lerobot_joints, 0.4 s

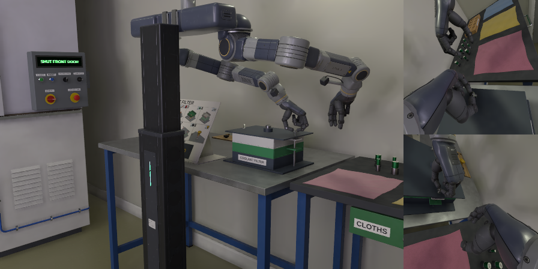R joints 98 83 -100 80 121 -67 -77, 372 -477 1057, 0 0 -100, 66 76 0, 52, tips 15 13 124, 23 80 126, 7 80 125, -10 41 66, -22 40 59. L joints -32 73 -92 65 45 -56 55, 327 -322 1012, 0 0 -100, -58 82 0, 3, tips 18 -33 107, 19 -58 108, 6 -44 67, -10 -41 60, -21 -40 54. Torso joints 731. Base. Camera -962 -1181 1270, 66 73 -17, 74 -67 -1
{"right_j1.pos": 98.2, "right_j2.pos": 83.3, "right_j3.pos": -99.6, "right_j4.pos": 80.2, "right_j5.pos": 121.4, "right_j6.pos": -67.1, "right_j7.pos": -77.0, "right_grip.pos": 54, "right_thumb_x.pos": 14.9, "right_thumb_y.pos": 13.1, "right_thumb_z.pos": 124.5, "right_index_x.pos": 23.3, "right_index_y.pos": 80.0, "right_index_z.pos": 125.6, "right_middle_x.pos": 6.8, "right_middle_y.pos": 80.3, "right_middle_z.pos": 124.9, "right_ring_x.pos": -9.7, "right_ring_y.pos": 40.7, "right_ring_z.pos": 65.8, "right_little_x.pos": -21.7, "right_little_y.pos": 39.6, "right_little_z.pos": 59.0, "left_j1.pos": -32.2, "left_j2.pos": 72.9, "left_j3.pos": -92.4, "left_j4.pos": 64.5, "left_j5.pos": 45.1, "left_j6.pos": -55.7, "left_j7.pos": 55.4, "left_grip.pos": 3, "left_thumb_x.pos": 17.9, "left_thumb_y.pos": -32.9, "left_thumb_z.pos": 106.9, "left_index_x.pos": 18.8, "left_index_y.pos": -57.8, "left_index_z.pos": 107.5, "left_middle_x.pos": 6.4, "left_middle_y.pos": -43.8, "left_middle_z.pos": 67.1, "left_ring_x.pos": -9.7, "left_ring_y.pos": -41.1, "left_ring_z.pos": 59.8, "left_little_x.pos": -21.3, "left_little_y.pos": -40.2, "left_little_z.pos": 54.3, "t1.pos": 731.0, "forward.pos": 0.0, "left.pos": 0.0, "turn_left.pos": 0.0}

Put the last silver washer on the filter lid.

{"right_j1.pos": 98.2, "right_j2.pos": 83.3, "right_j3.pos": -99.6, "right_j4.pos": 80.2, "right_j5.pos": 121.4, "right_j6.pos": -67.1, "right_j7.pos": -77.0, "right_grip.pos": 54, "right_thumb_x.pos": 14.9, "right_thumb_y.pos": 13.8, "right_thumb_z.pos": 124.4, "right_index_x.pos": 23.3, "right_index_y.pos": 79.7, "right_index_z.pos": 125.6, "right_middle_x.pos": 6.8, "right_middle_y.pos": 80.3, "right_middle_z.pos": 124.9, "right_ring_x.pos": -9.7, "right_ring_y.pos": 40.8, "right_ring_z.pos": 65.0, "right_little_x.pos": -21.3, "right_little_y.pos": 39.7, "right_little_z.pos": 58.4, "left_j1.pos": -32.4, "left_j2.pos": 72.3, "left_j3.pos": -92.5, "left_j4.pos": 64.1, "left_j5.pos": 44.6, "left_j6.pos": -55.3, "left_j7.pos": 55.6, "left_grip.pos": 0, "left_thumb_x.pos": 17.8, "left_thumb_y.pos": -34.1, "left_thumb_z.pos": 105.8, "left_index_x.pos": 19.3, "left_index_y.pos": -54.8, "left_index_z.pos": 105.9, "left_middle_x.pos": 6.4, "left_middle_y.pos": -43.8, "left_middle_z.pos": 67.2, "left_ring_x.pos": -9.8, "left_ring_y.pos": -41.3, "left_ring_z.pos": 59.2, "left_little_x.pos": -20.9, "left_little_y.pos": -40.2, "left_little_z.pos": 54.4, "t1.pos": 731.0, "forward.pos": 0.1, "left.pos": 0.0, "turn_left.pos": 0.0}
